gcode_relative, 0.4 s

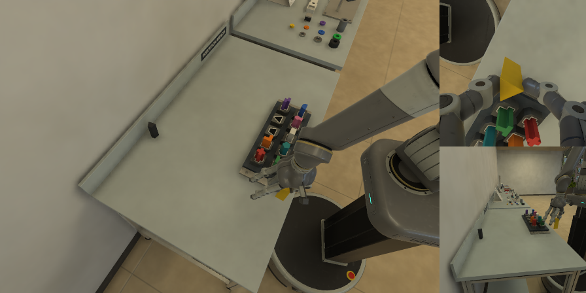R 383 58 156, 1 1 -100, 98 17 1, 24, tips 0 -25 175, 30 105 172, 0 22 177, -30 106 171. Base. Camera 567 411 927, 7 -52 -85, -98 -19 3

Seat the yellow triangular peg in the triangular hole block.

G91 G1 X9.8 Y-101.8 Z49.8 A0.0 B0.1 C-7.3 S9.2
M100 (index) 0.0 -2.0 1.0
M100 (ring) 0.0 -6.0 2.6
